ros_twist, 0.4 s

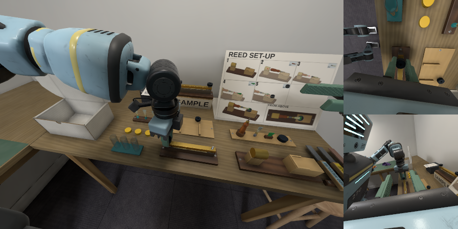R 477 -246 261, 1 100 0, 100 -1 1, 48. L 466 64 68, 0 -2 -100, 98 -20 0, 23. Base. Camera 240 13 384, 74 12 -67, 16 -99 0

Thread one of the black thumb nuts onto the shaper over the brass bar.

right_twist: {linear: {x: 0.000, y: 0.000, z: 0.000}, angular: {x: 0.00, y: 0.00, z: 0.00}}
right_gripper: {position: 0.048}
left_twist: {linear: {x: 0.001, y: 0.000, z: 0.012}, angular: {x: 0.00, y: 0.00, z: 0.00}}
left_gripper: {position: 0.001}
cmd_vel: {linear: {x: 0.000, y: 0.000}, angular: {z: 0.000}}
